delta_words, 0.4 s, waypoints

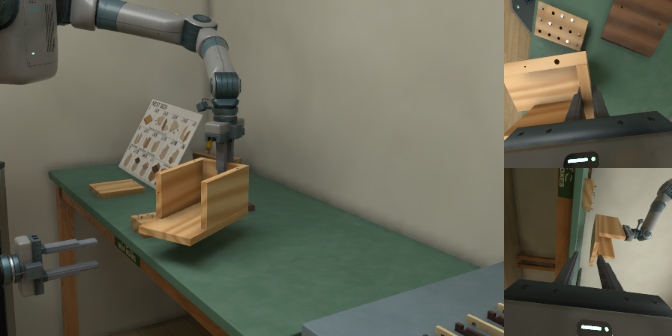R -360 553 1322, 84 -1 54, 0 -100 -1, 46. L -61 439 1588, 1 100 0, 50 -1 87, 17. Base. Camera 599, 1 25 97, 100 -3 0

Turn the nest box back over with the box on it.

R down 1 tipaway 0 L left 47 down 23 near 103 tipnear 1 cw 22 tipleft 1 close 17 B500500500
